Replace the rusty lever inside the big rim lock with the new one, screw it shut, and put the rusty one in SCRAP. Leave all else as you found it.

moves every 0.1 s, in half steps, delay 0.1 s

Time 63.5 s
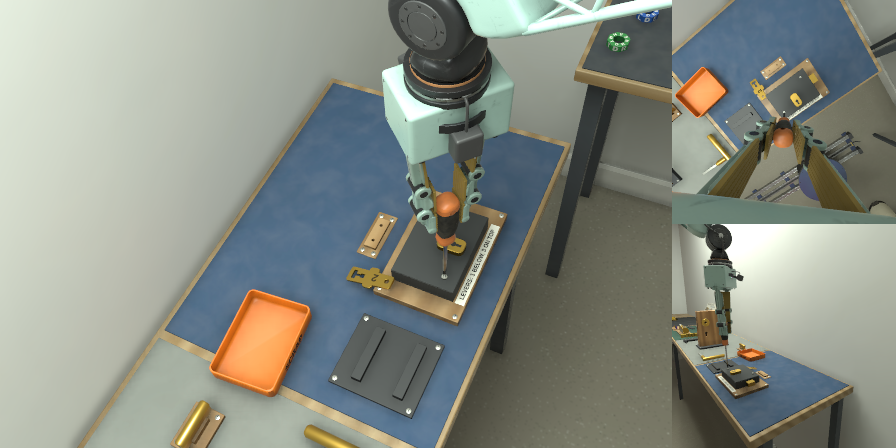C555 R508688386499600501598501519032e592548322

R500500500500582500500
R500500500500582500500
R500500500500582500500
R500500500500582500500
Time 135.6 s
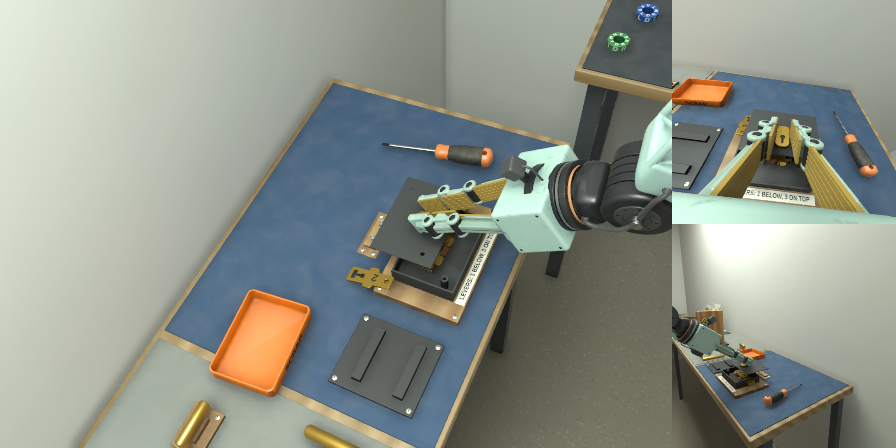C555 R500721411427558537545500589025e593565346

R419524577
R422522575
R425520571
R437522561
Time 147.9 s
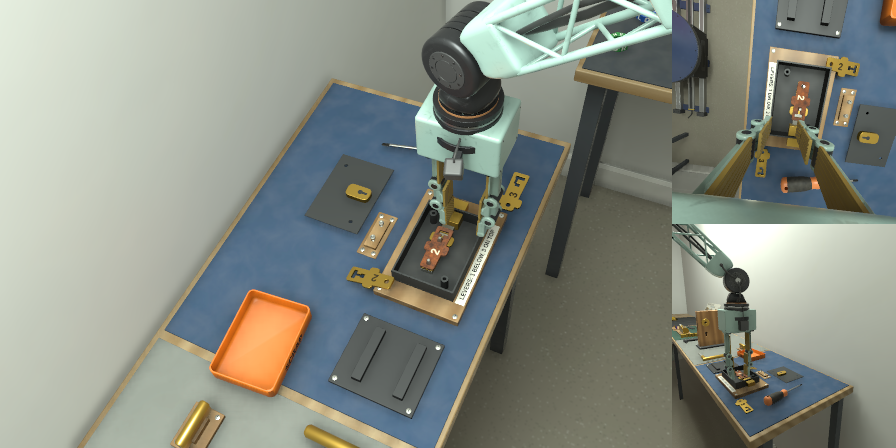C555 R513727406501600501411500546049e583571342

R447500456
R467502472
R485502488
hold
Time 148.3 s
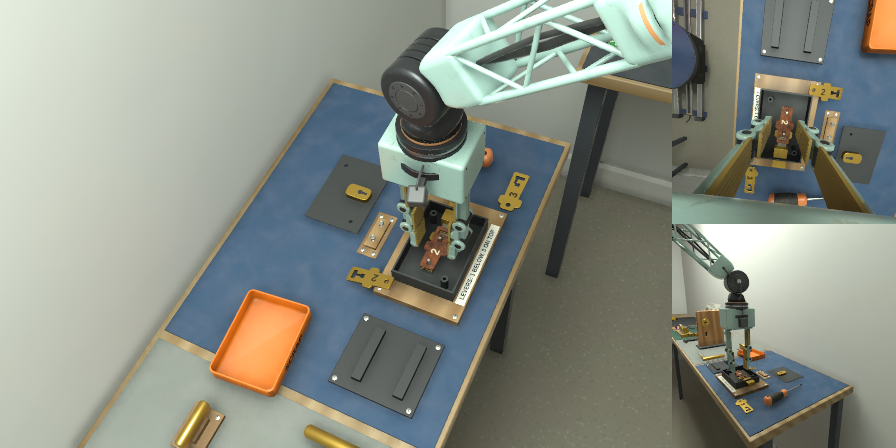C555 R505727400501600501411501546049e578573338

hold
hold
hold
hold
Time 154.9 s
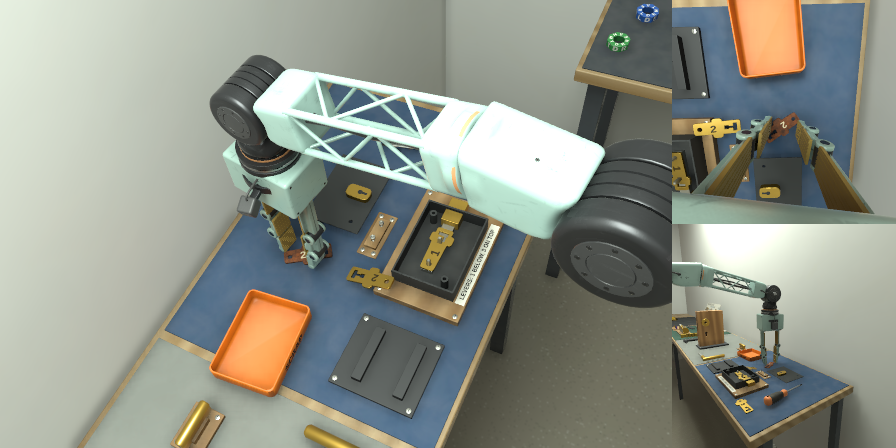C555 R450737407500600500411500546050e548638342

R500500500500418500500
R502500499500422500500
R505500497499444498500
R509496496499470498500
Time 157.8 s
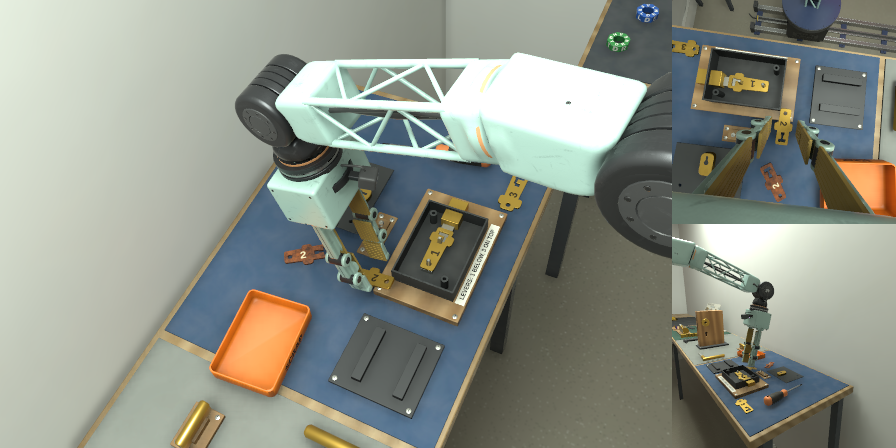C555 R478731393522597489454500411050e553614339

R504524499
R506528498
R505522497
R503512498
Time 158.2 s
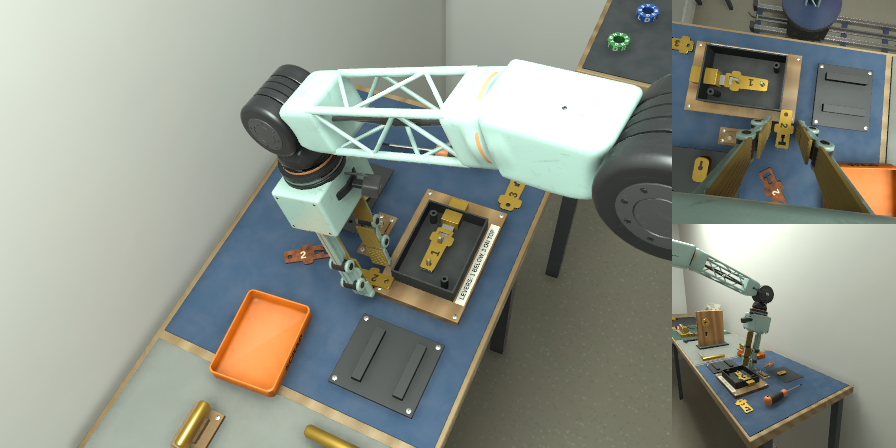C555 R479736392522597488454500411050e553616340

hold
R500504500
hold
R500504500500500500460
R500504500500500500460
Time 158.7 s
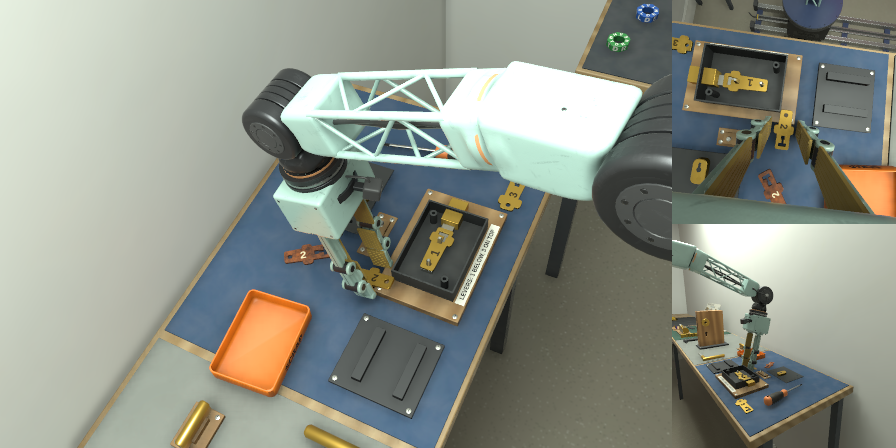C555 R479736392522597489454500411049e553615339

R500504500498500501460
hold
R500504500
hold
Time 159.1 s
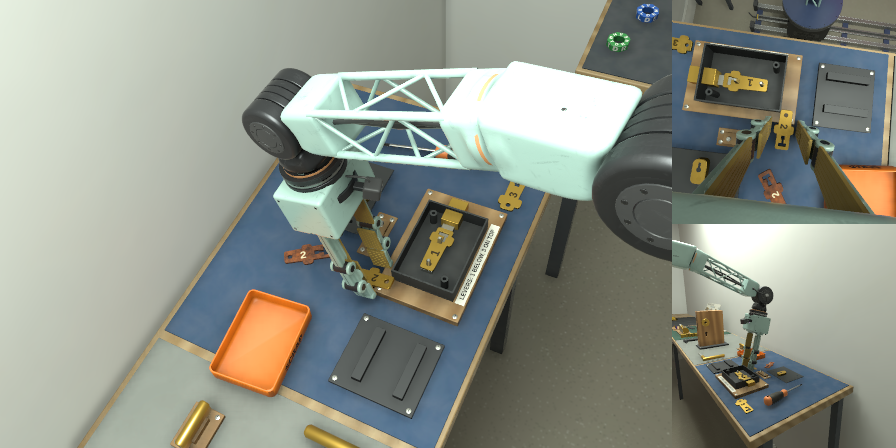C555 R479736392522597489454500411044e553616340

R499504498500500500460
R499504498500500500490
R499504498500500500490
R500504500498500501490
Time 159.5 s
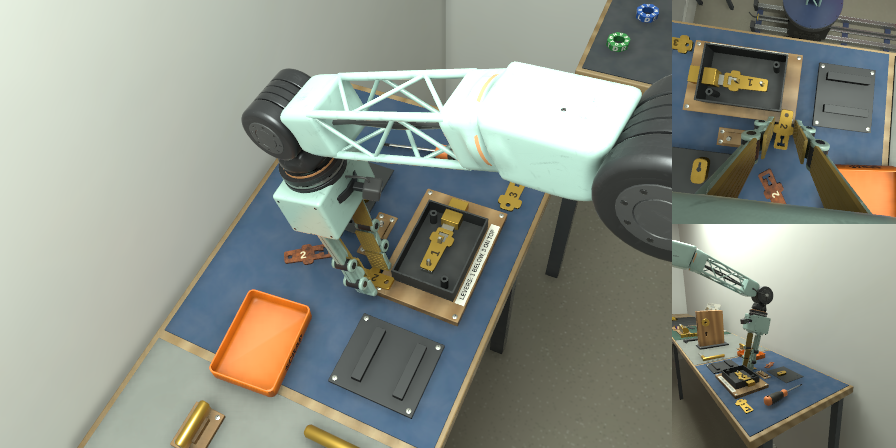C555 R479736392522597489454500411038e553616339

hold
hold
hold
hold
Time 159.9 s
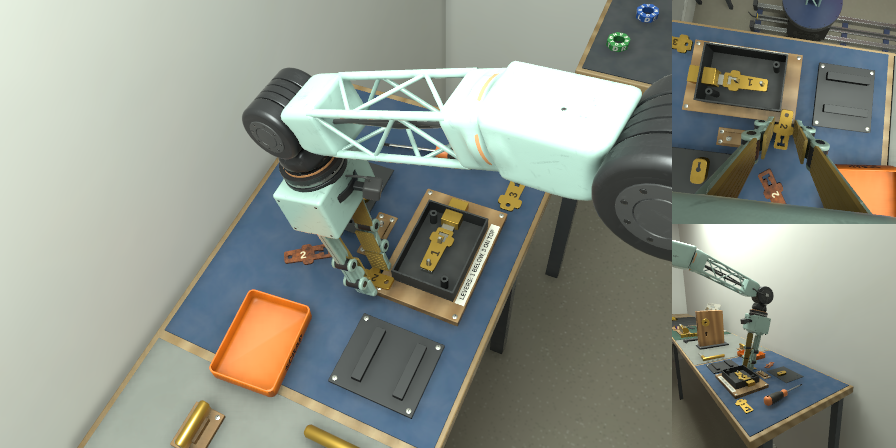C555 R479736392522597489454500411038e553616340

R502498499
R502490499
R500474500
R500458500500502500500
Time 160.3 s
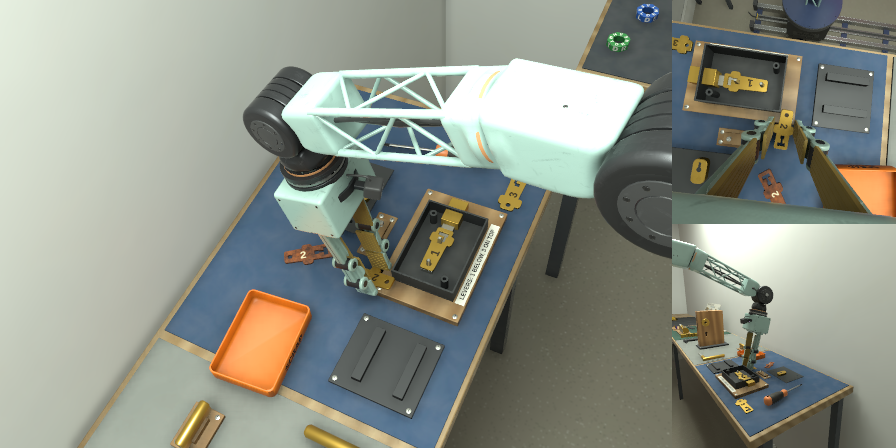C555 R479734392522597488454500411038e554614340

R503452501503506501500
R508456502503512501500
R512468504503522501500
R516480506503530501500
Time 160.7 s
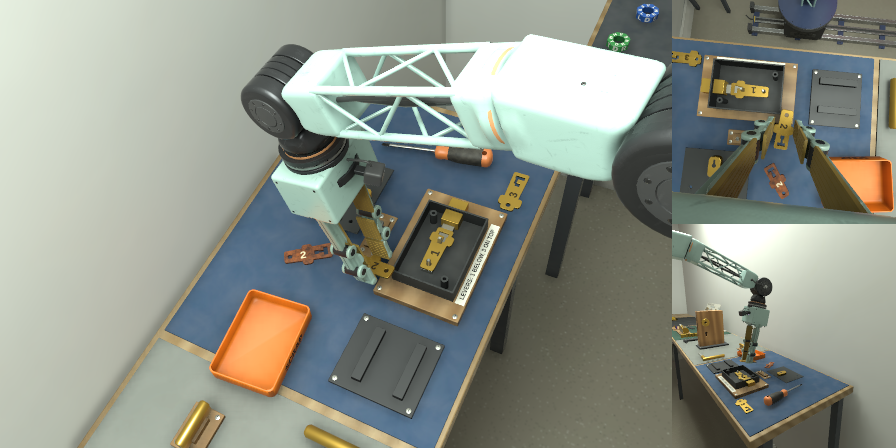C555 R481725392520597489446501416038e557606339

R520492506504534499500
R523496506506536501500
R523502506507540503500
R524500508507540503500
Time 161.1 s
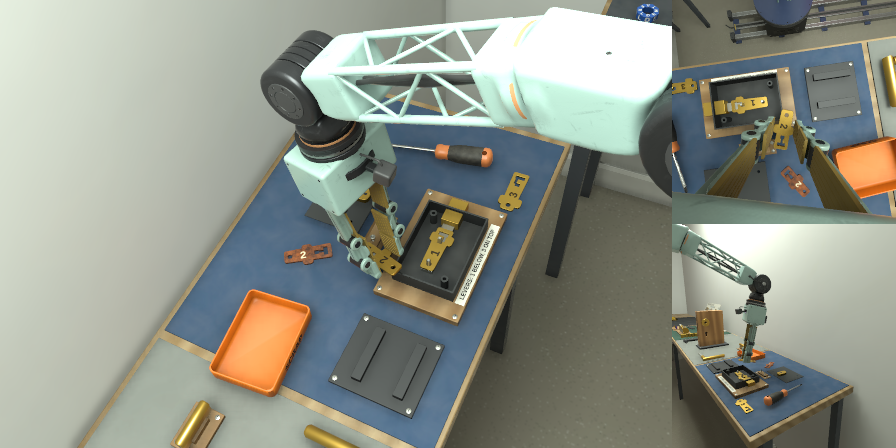C555 R485725394516598488426504433038e561599340

R524500508507540503500
R522500507507540503500
R523500506506540501500
R523500506506538501500
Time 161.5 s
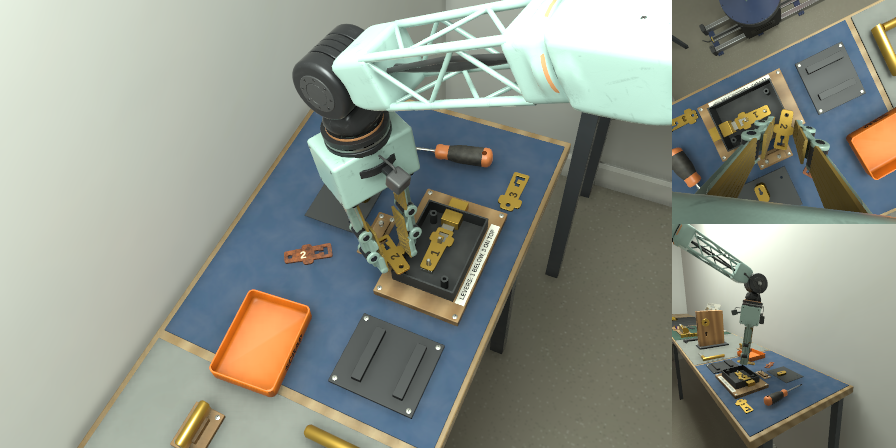C555 R490725395511599489410505457038e566591341

R523500506507538503500
R522500507508540502500
R522500507508540502500
R522500507506540501500
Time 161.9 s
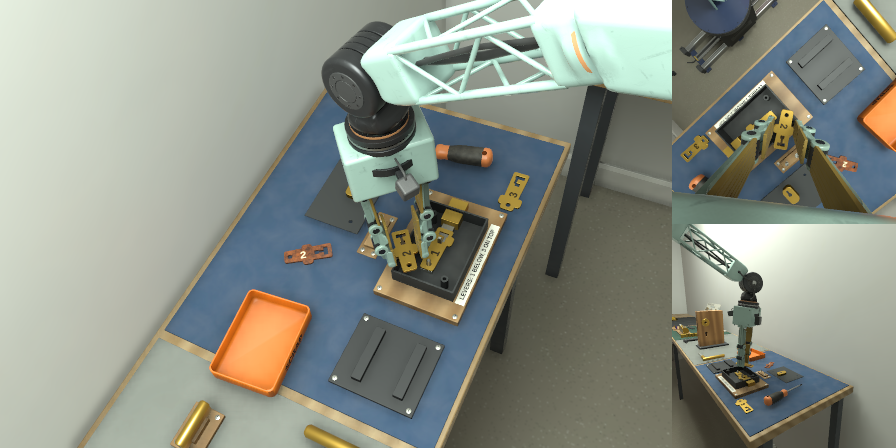C555 R495725397506599491401505485038e571584340

R524500508506540501500
R524500508507540503500
R523500506508538502500
R523502506507538500500
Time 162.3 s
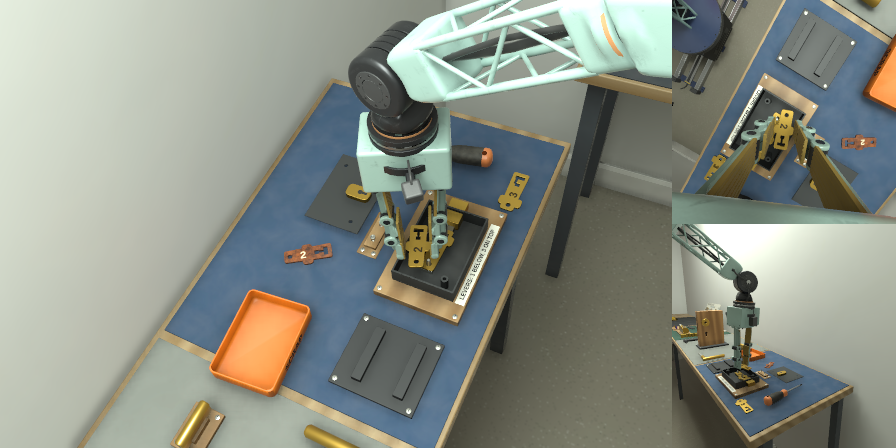C555 R500726398502600495401503514038e575578340

R522502507506538501500
R522502507506536501500
R518504505506530501500
R514504503504524499500
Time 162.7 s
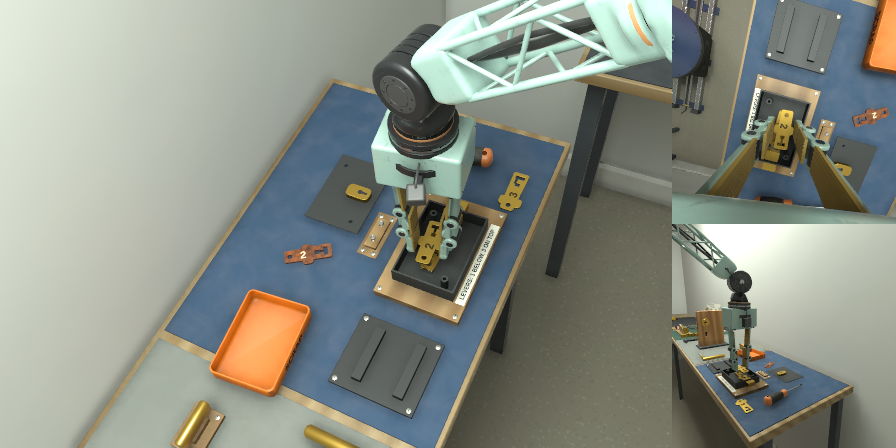C555 R504727399500600498408501539038e578574339

R509504503503516501500
R506504501
R502502499500502500500
hold
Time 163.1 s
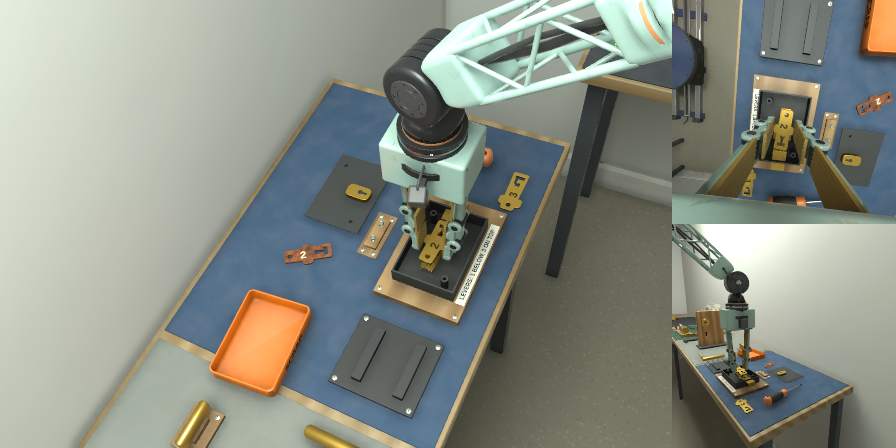C555 R505728400500600499411500545038e579573339

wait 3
R500500500
hold
hold
R501504502502498499500
R501508502502494499500
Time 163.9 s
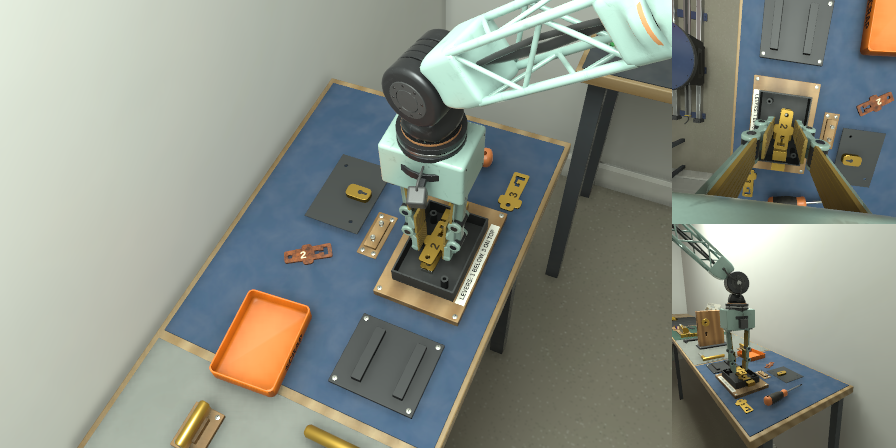C555 R505727400500600499411500545038e578573339

R500512500500492500500
R500512500
R500512500
R500514500
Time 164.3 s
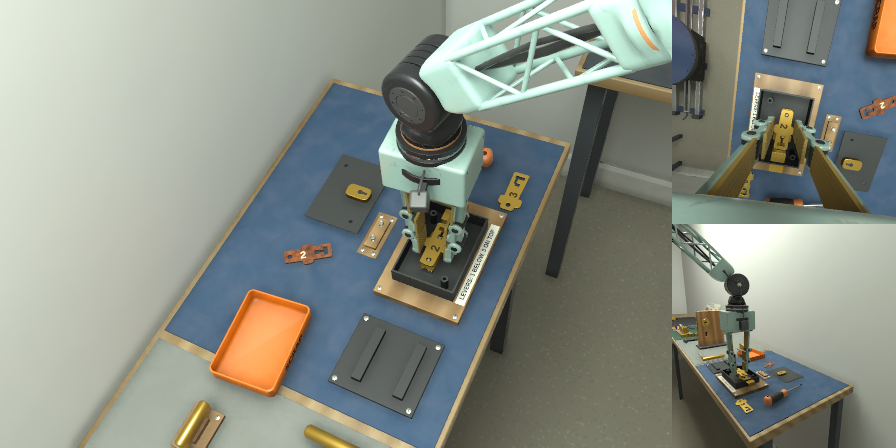C555 R505730400500600500409500542038e578575340

R500510500
R500508500
hold
R500502500500498500500
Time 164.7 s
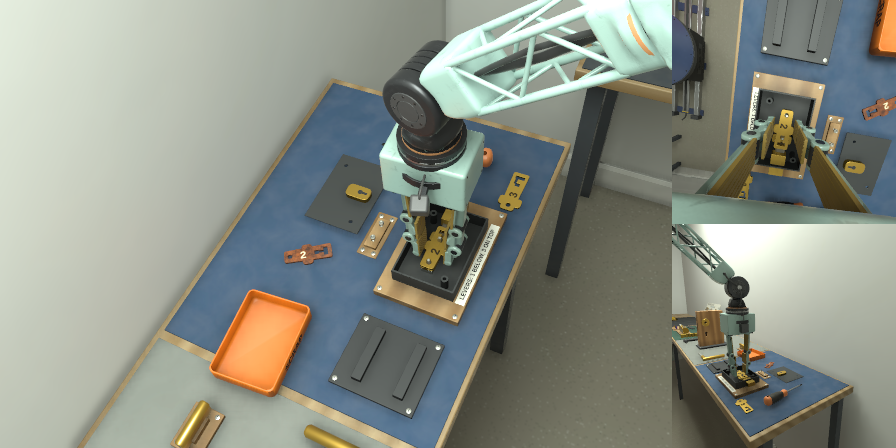C555 R505732400500600500409500542038e577576340

hold
hold
R500500500500500500510
hold
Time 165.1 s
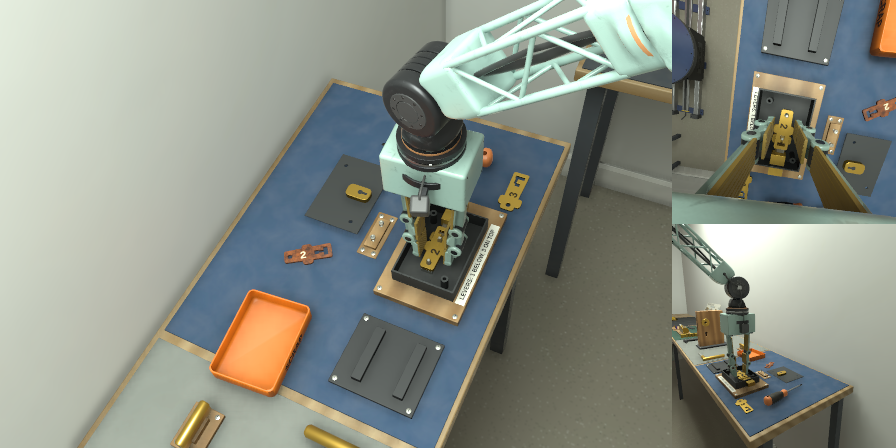C555 R505732400500600500409500541038e577576340

hold
hold
hold
R500494500
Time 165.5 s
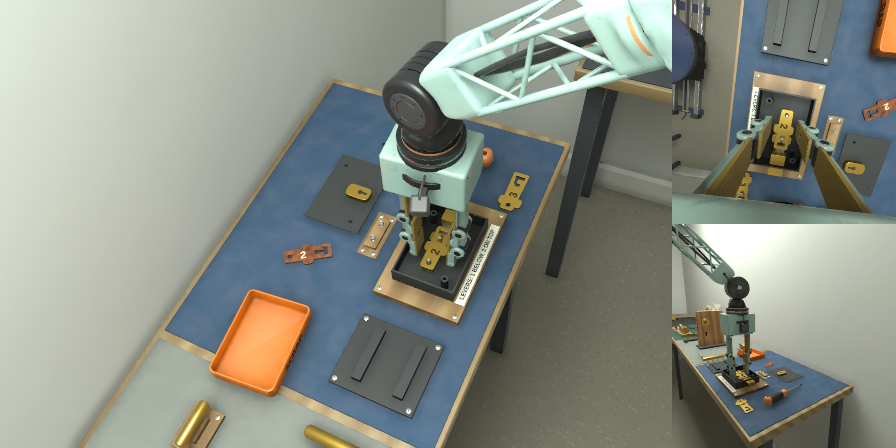C555 R505732400500600500409501541049e577576340

R500488500
R500474500
R504464502
R514460510
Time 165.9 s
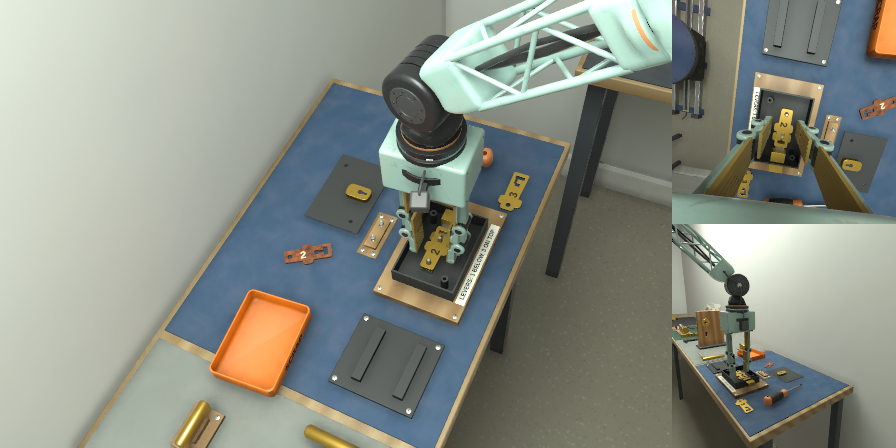C555 R505727400500600500409500541049e579573339

R526466521500502500500
R542482535
R558496548500502500500
R571512561500504500500
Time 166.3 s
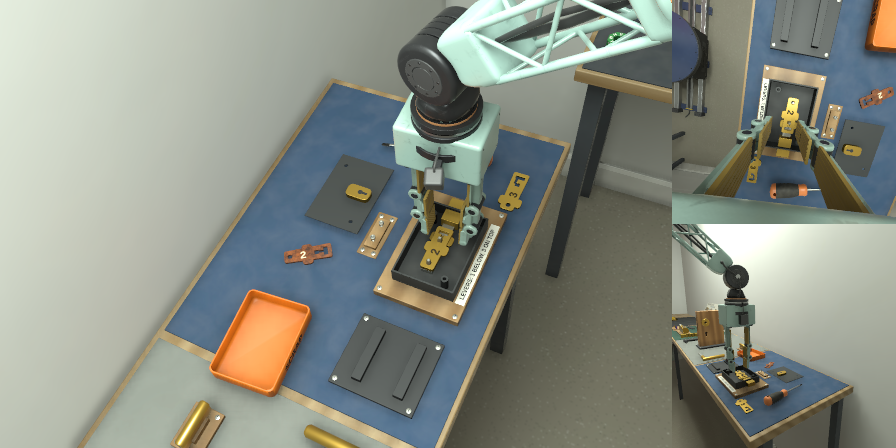C555 R513723406500600500409500542049e585569342

R580524567
R583530568500504500500
R579530565
R567526554502504499500
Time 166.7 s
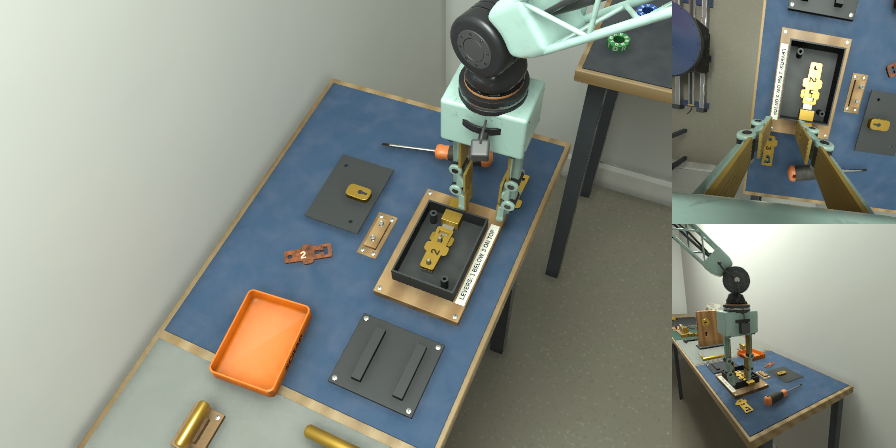C555 R530728420499600500411499545049e593570351

R552522542
R532516527
R517510515
R506506506
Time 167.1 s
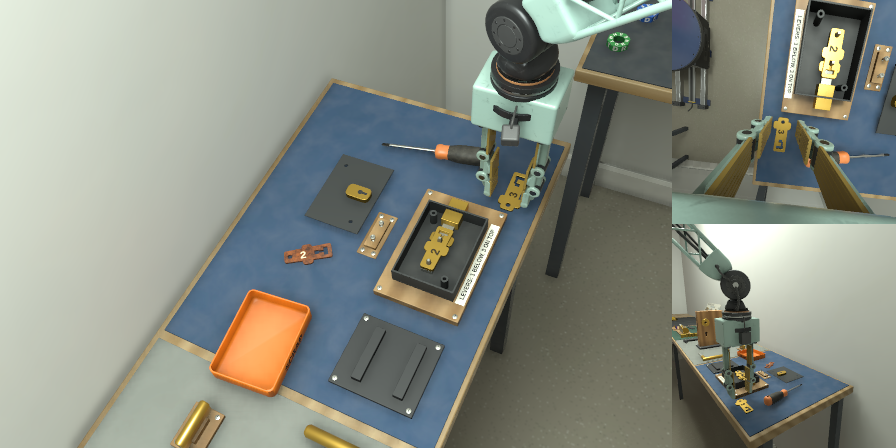C555 R538732426499600500411499546049e597572356

hold
hold
hold
hold
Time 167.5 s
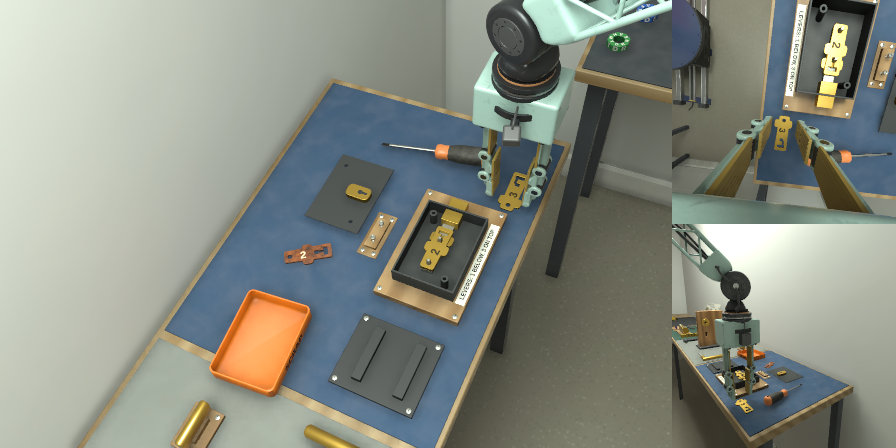C555 R538732426500600500411500546049e597572356

hold
hold
R502508499
R502518499
R502532499
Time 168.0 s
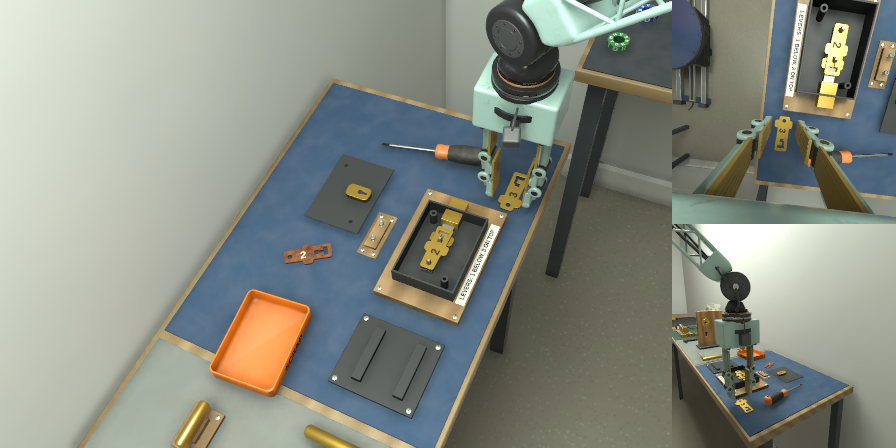C555 R538734426500600500411500546049e596573356

R500536500
R500528500
R500514500
R499504498
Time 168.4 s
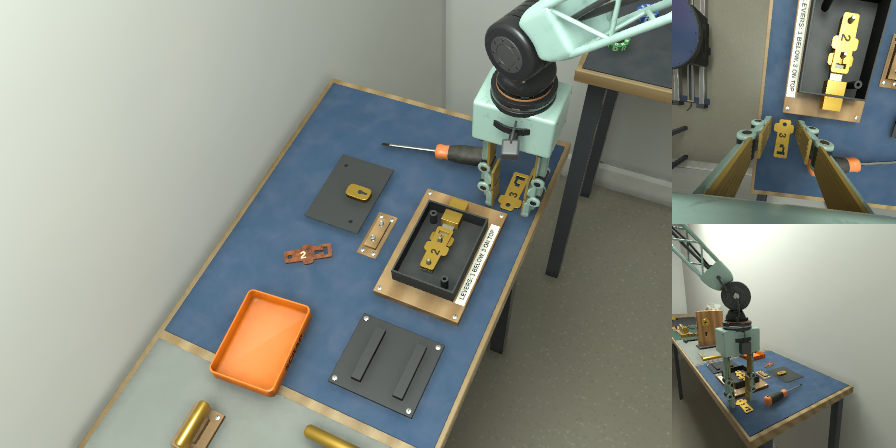C555 R538739426500600500411500546049e595576358

R499504498500500500490
R500504500500500500460
R500504500500500500490
R500504500500500500490
R499502498500500500461
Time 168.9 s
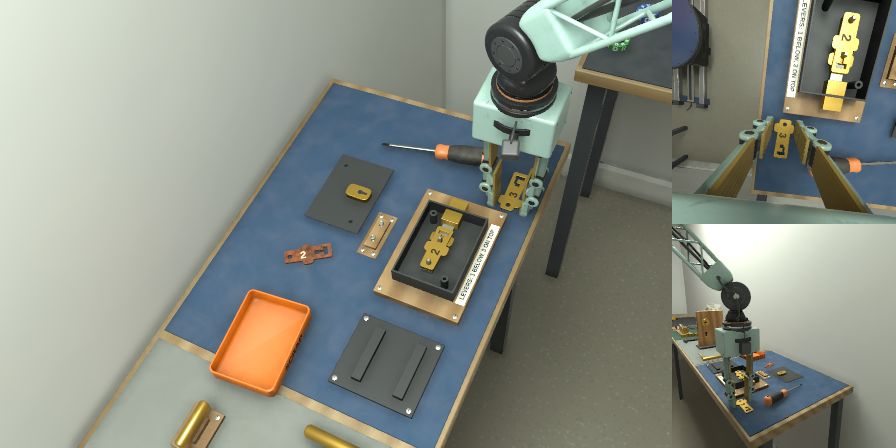C555 R538739426500600500411500546039e595576358

hold
hold
hold
hold
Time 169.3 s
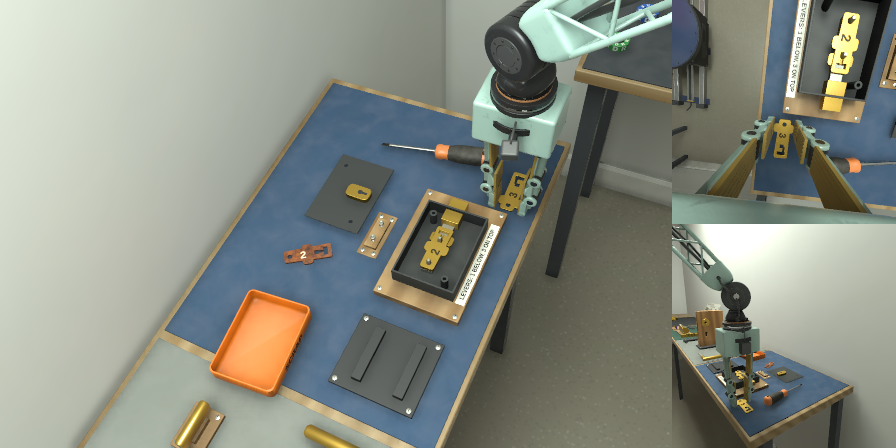C555 R538739426500600500411500546038e595576358

hold
R500496500
R500488500
R499474498
R494462494
R483456485
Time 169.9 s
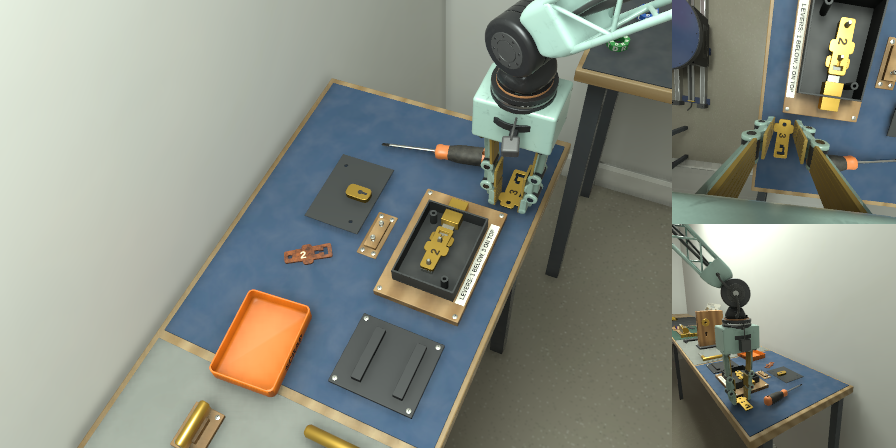C555 R538735425500600500411500546038e596573356

R468458473
R449468455
R433480441
R421488430
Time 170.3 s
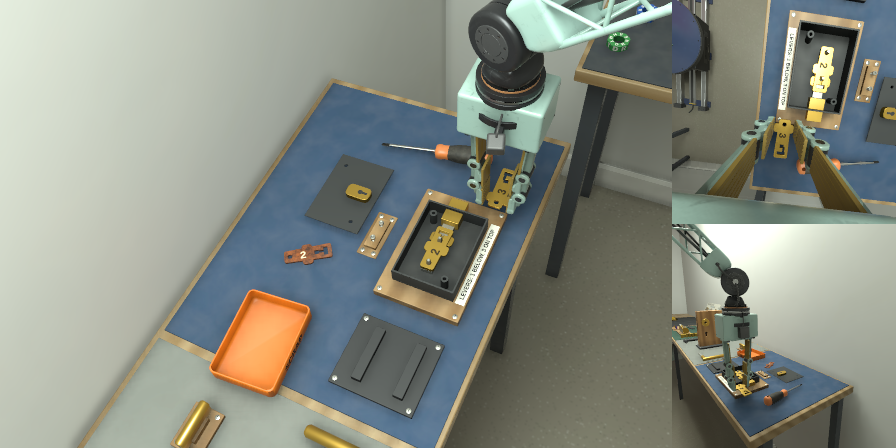C555 R528728417500600500411500546038e591570350

R416494426
R417496425
R421498430
R433500441
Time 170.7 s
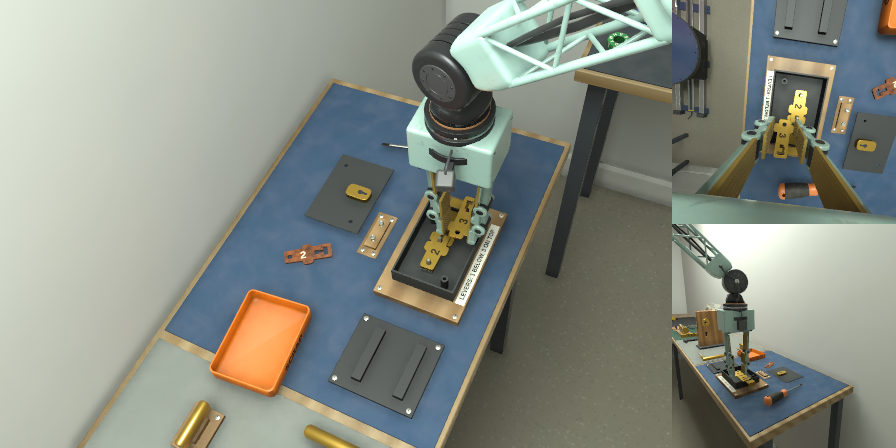C555 R511727402501600501411501546038e581571340

R449502455
R469504470
R485504484
R495502496
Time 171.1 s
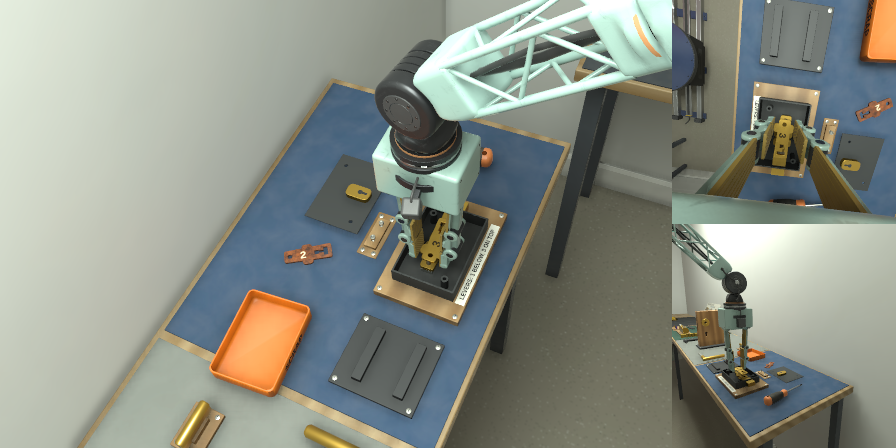C555 R503727396501600501411500546038e577572336

hold
hold
R500500500
hold
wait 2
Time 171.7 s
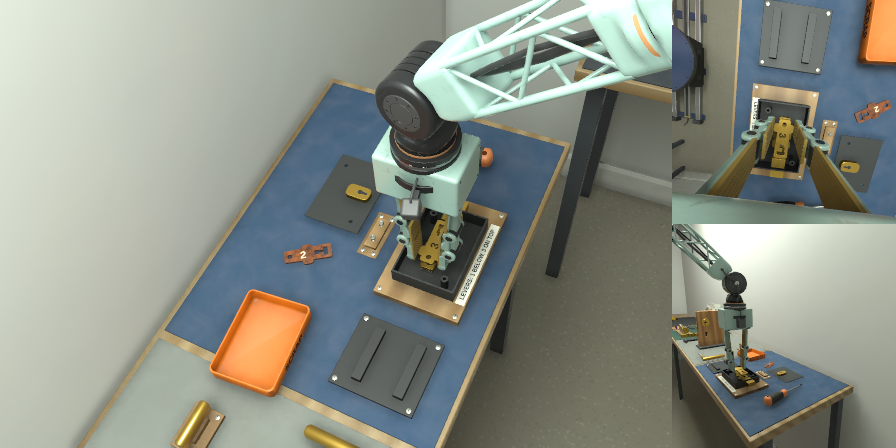C555 R503728396500600500411500546038e577572336

R500502500
R500506500
R500510500500502500500
R500512500
R500510500
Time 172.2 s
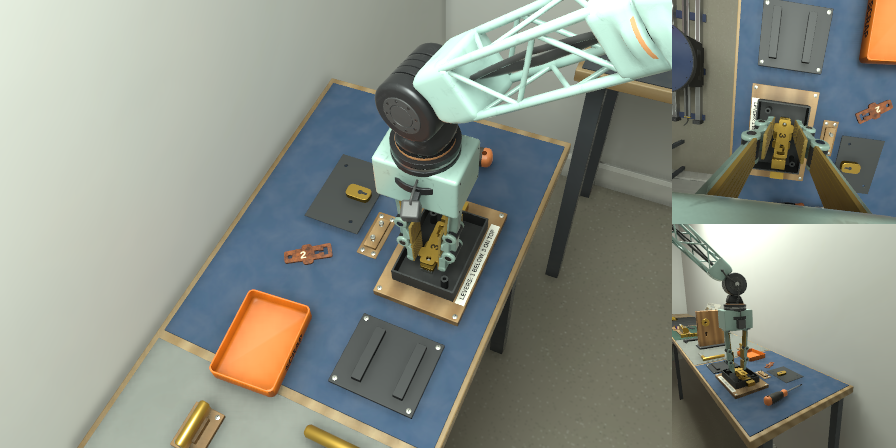C555 R503729395500600500411500546038e577574337

R500510500
R500508500
hold
hold
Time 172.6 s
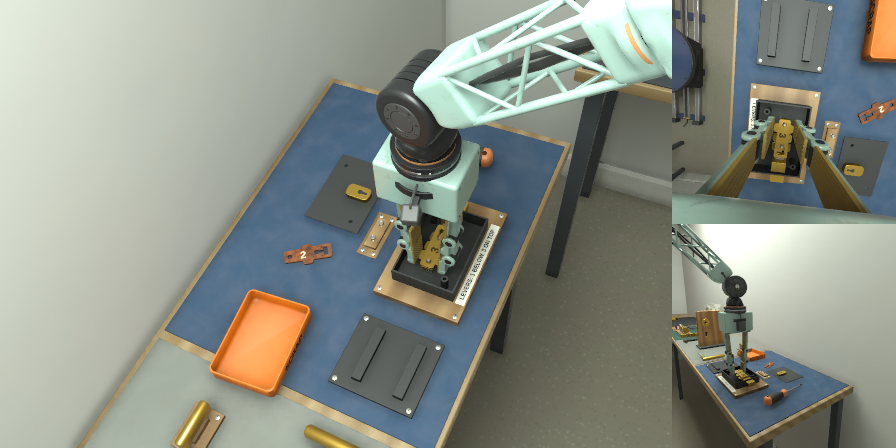C555 R503731396500600500411500546038e576574337

R500502500500500500510
hold
hold
hold
R500498500
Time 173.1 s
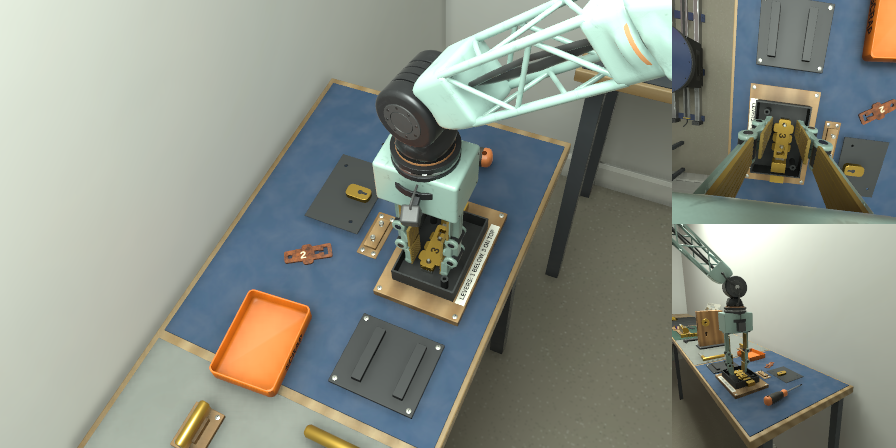C555 R503731396500600500411500546048e576575337

R500492500
R500484500
R499472503
R498464504499502503497
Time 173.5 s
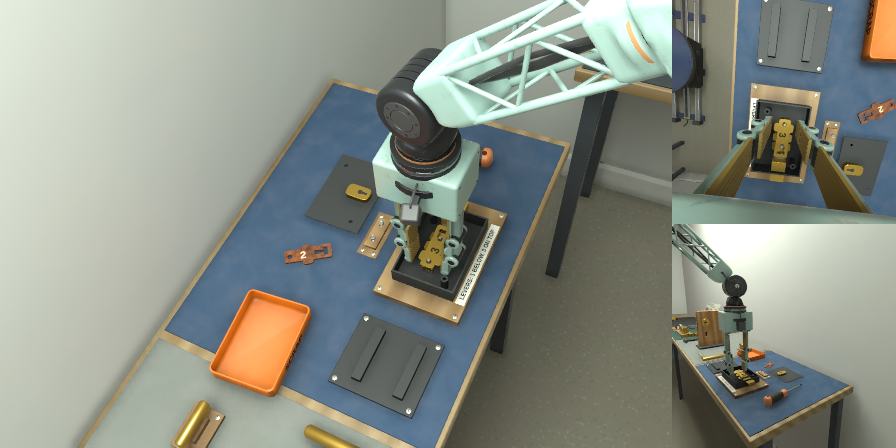C555 R503729395500600500411500546048e577573337

R496460508499508506500
R492464510497512509500
R488478518494518513500
R482492524493526519500
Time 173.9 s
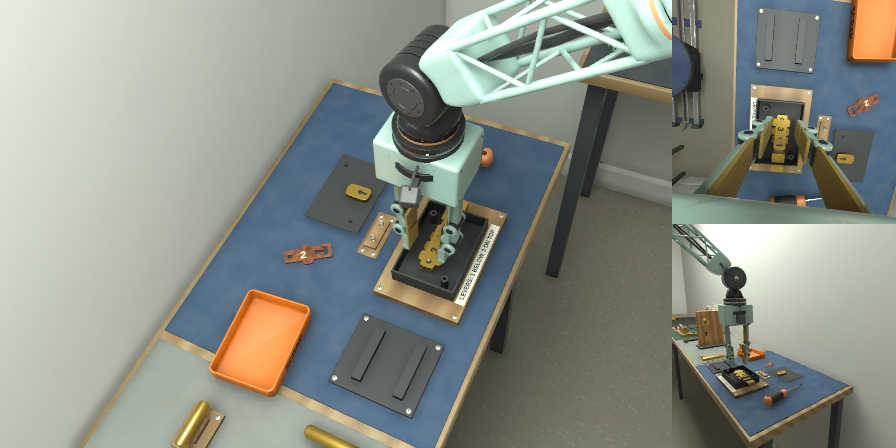C555 R502721397495600499414496552045e581569337

R478504529491530523500
R479506530490532525500
R480508532490532525500
R479508530493532526500
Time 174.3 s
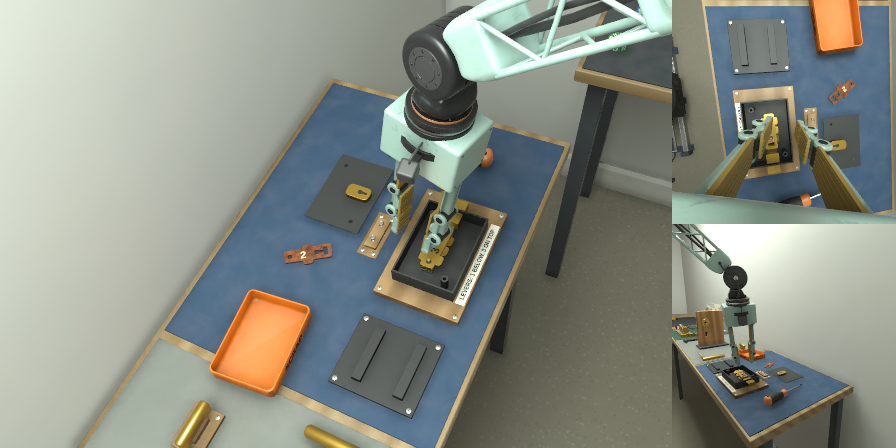C555 R498722403480598496429488569045e585569343

R478510529493532526500
R478508529493532526500
R479508530492532527500
R479508533492532527500
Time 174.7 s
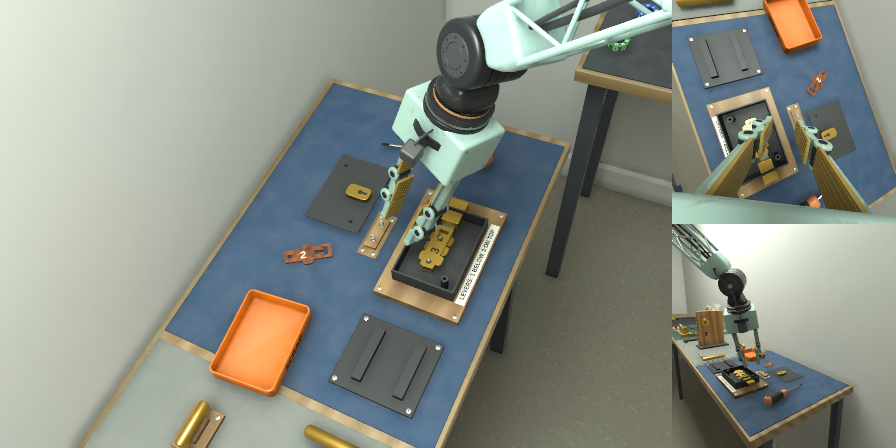C555 R493724409463593498449482584045e589570347

R478508531493532526500
R478508531493534526500
R481508529493532526500
R481508529495530525500
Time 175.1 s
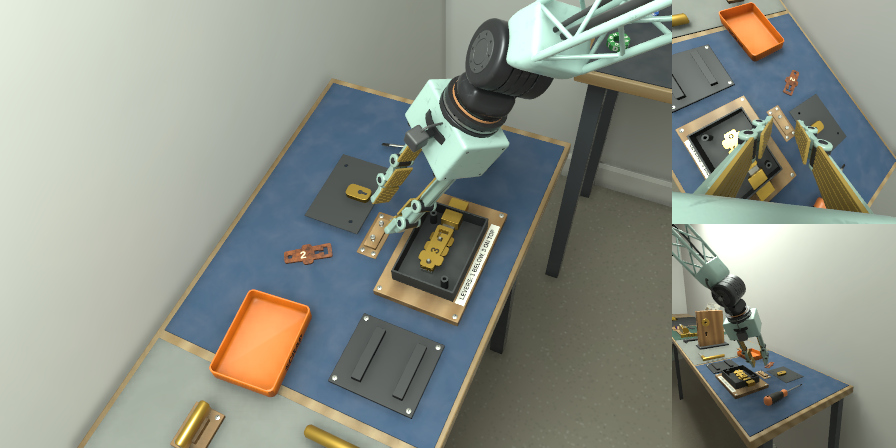C555 R489725416448585503473480594045e591572351

R480508528494528523500
R482508527494528523500
R484510527495528522500
R484508527495528522500
